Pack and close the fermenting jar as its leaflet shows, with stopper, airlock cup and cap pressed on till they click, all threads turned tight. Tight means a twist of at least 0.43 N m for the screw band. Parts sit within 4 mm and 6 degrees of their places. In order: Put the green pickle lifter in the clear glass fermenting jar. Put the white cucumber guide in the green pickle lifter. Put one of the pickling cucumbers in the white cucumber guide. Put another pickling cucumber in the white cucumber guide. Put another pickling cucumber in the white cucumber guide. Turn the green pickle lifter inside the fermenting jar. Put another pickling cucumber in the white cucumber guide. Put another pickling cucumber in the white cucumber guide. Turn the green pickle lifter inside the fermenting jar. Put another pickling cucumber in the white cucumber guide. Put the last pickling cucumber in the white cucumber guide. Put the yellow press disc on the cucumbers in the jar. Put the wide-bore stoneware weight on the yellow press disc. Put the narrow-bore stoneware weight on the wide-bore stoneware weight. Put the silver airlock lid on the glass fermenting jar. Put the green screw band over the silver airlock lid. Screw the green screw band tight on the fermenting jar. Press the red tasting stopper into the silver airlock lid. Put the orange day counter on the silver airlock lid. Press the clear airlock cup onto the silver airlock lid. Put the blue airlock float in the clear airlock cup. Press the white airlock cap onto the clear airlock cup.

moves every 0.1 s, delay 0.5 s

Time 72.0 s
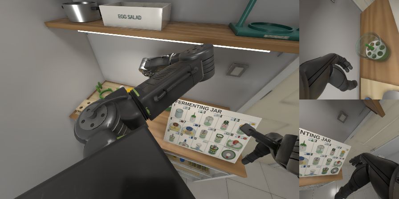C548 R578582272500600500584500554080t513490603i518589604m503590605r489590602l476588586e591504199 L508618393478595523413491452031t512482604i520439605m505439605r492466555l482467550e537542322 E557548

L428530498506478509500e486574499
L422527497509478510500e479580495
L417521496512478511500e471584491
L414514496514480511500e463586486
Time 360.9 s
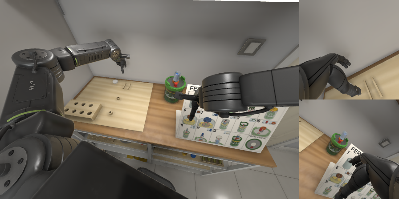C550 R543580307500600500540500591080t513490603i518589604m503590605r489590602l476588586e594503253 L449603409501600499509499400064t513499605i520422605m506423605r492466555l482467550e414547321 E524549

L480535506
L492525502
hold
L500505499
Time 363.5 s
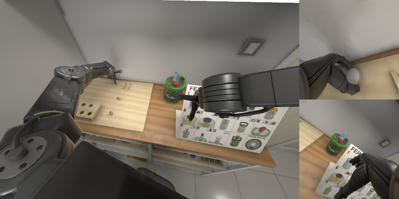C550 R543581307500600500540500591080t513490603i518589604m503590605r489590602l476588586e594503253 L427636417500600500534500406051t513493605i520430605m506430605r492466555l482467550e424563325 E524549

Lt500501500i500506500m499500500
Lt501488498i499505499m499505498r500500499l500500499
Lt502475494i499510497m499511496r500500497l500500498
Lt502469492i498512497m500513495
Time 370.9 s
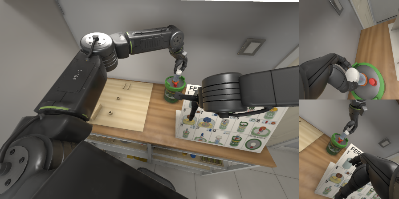C550 R543580307500600500540500591080t513490603i518589604m503590605r489590602l476588586e594503253 L542584376490599493419488443035t512487604i520439605m505439605r492464547l482465543e461538331 E524549

L499500498505500492500
hold
hold
hold
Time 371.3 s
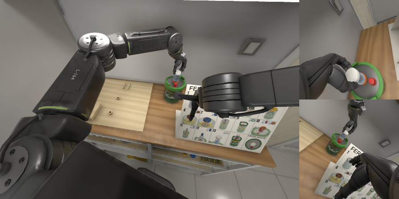C550 R543580307500600500540500591080t513490603i518589604m503590605r489590602l476588586e593503253 L541585375494600495419492443035t513487604i520439605m505439605r492464547l482465543e456538331 E524549

hold
hold
L500503498t505457482i498522493m499521491
L500507498t505455480i498523492m499522490
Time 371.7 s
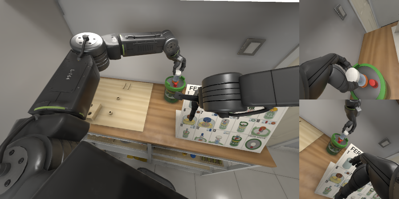C550 R543580307500600500540500591080t513490603i518589604m503590605r489590602l476588586e594503253 L541585375501600500418501442035t513487604i520439605m505439605r492464547l482465543e453538331 E524549

L500511498m499523490
L500511499i496524492
L500511499
hold
hold
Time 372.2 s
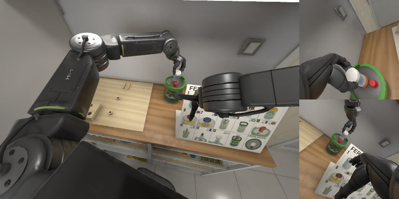C550 R543580307500600500540500591080t513490603i518589604m503590605r489590602l476588586e594503253 L541585375502600500418502442034t513486604i520439605m504439605r492464547l482465543e453539331 E524549

hold
L499506501
L499502500
L499498500
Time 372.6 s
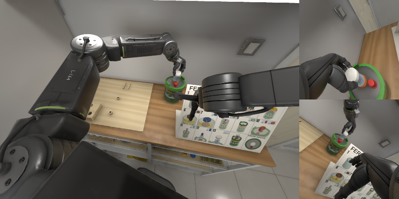C550 R543580308500600500540500591080t513490603i518589604m503590605r489590602l476588586e594503254 L542586375502600501418502442034t512486604i519439605m502439605r492464547l482465543e453540332 E524549

L499495500
L499495500
hold
hold
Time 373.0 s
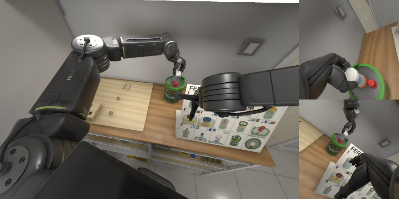C550 R543580308500600500540500591080t513490603i518589604m503590605r489590602l476588586e594503254 L542586376502600501418502442034t513486604i518439605m501440605r492464547l482465543e453540332 E524549

hold
L499497499t500475493i500513497m502511496
Lt499500500i500501500m500501500
L499491499t500501500i500499500m500499500
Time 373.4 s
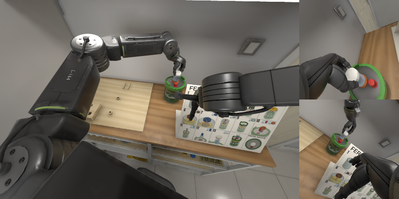C550 R543580307500600500540500591080t513490603i518589604m503590605r489590602l476588586e594503253 L541586375501600500418501442034t515486604i518439605m501440605r492464547l482465543e453539331 E524549

L499485499t500501500i499499500m499499500
L499485498t499501500i499498500m500498500
L499490498t500502500i500498500m500497500
Lt499507500i501492500m501491500r500502502l500502502
R500500499 Lt498506500i502491500m503490500r500502505l500502505
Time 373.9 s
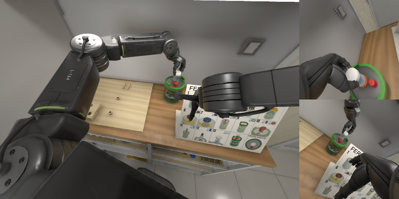C550 R543580307500600500540500591080t513490603i518589604m503590605r489590602l476588586e593503253 L541586375502600500418501442035t515487604i518438605m501440605r492464547l482465543e452539331 E524549

Lt498504500i502494500m503493500r500502505l500501503
Lt498501500m503497500r500500503l500500502
L499498498t499502500i501498500m502497500r500500502l501500501
L497489498t499507500i500492500m501491500r500500502
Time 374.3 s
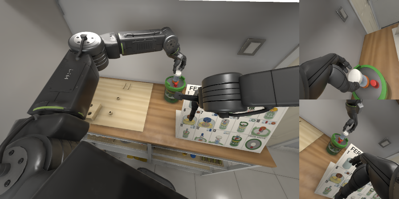C550 R543580307500600500540500591080t513490603i518589604m503590605r489590602l476588586e594503253 L541582375502600500418502442040t515489605i517436606m501437605r492464547l482465543e452538331 E524549

L491481497t500512500i500487500m501486500l500500501e494491498
L477479496t500514499i500488500m500485500r500500502l500500501e479489496
L461484493i500491498l500500501
L448490492i500495499l500500501
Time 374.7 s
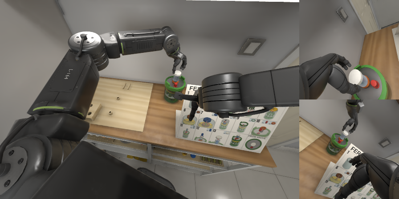C550 R543580307500600500540500591080t513490603i518589604m503590605r489590602l476588586e594503253 L541582375502600500418502442053t513494605i519428606m504429605r492467552l482467546e452538331 E524549

L441493491r500500501l500500501
L439495490l500500501
L441496490t500501500l500500501
L450497491l500500501e456504485
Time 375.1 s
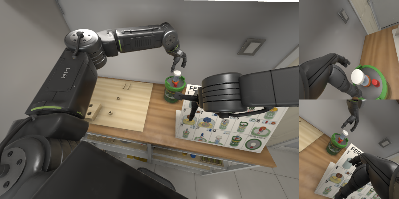C550 R543581307500600500540500591080t513490603i518589604m503590605r489590602l476588586e593503253 L539578375502600501418502442077t513505605i520415606m505416606r492467554l482467548e450535330 E524549

L460497493
L475498495
hold
hold
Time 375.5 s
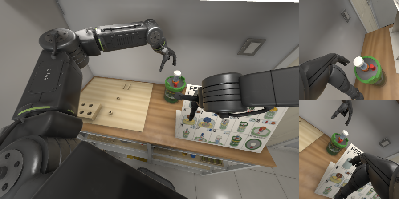C550 R543580307500600500540500591080t513490603i518589604m503590605r489590602l476588586e594503253 L523575373502600501418502442081t513510603i520411604m505411606r492467555l482467549e434535328 E524549

L499499498
hold
hold
hold
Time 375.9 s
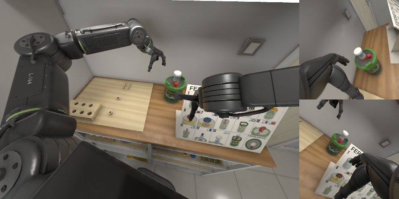C550 R543580307500600500540500591080t513490603i518589604m503590605r489590602l476588586e594503253 L508574371502600501418502442081t513511603i520411604m505411606r492467555l482467550e422536323 E524549

hold
hold
hold
hold
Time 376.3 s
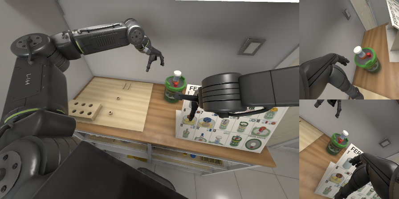C550 R543581307500600500540500591080t513490603i518589604m503590605r489590602l476588586e594503253 L508574370502600500418502442081t513511603i520411604m505411606r492467555l482467550e421536323 E524549

hold
hold
hold
hold
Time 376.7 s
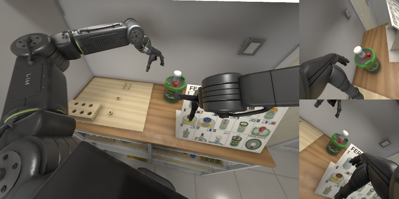C550 R543581307500600500540500591080t513490603i518589604m503590605r489590602l476588586e594503253 L508574370502600500418502442081t513511603i520411604m505411606r492467555l482467550e421536323 E524549

hold
hold
hold
hold
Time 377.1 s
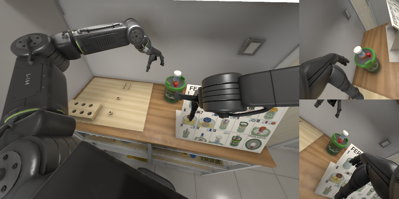C550 R543581307500600500540500591080t513490603i518589604m503590605r489590602l476588586e594503253 L508574370502600500418502442081t513511603i520411604m505411606r492467555l482467550e421536323 E524549

done
